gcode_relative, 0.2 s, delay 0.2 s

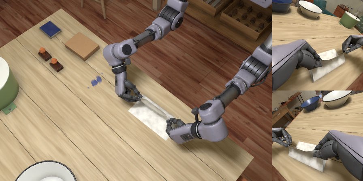R 569 -89 80, -35 71 -61, 93 18 -32, 0, tips 15 38 126, 21 51 126, 5 50 127, -12 41 59, -27 39 54. L 561 88 79, -35 -71 -61, -93 18 32, 0, tips 16 -38 126, 21 -51 126, 5 -49 126, -12 -42 59, -27 -39 54. Base. Camera 973 344 1120, -35 -38 -86, -70 71 -3

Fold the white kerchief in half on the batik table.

T1 G91 G1 X10.6 Y0.4 Z-14.0 A0.2 B0.7 C0.3 S0.0
T2 G91 G1 X10.1 Y0.4 Z-13.8 A0.2 B0.3 C0.4 S0.0
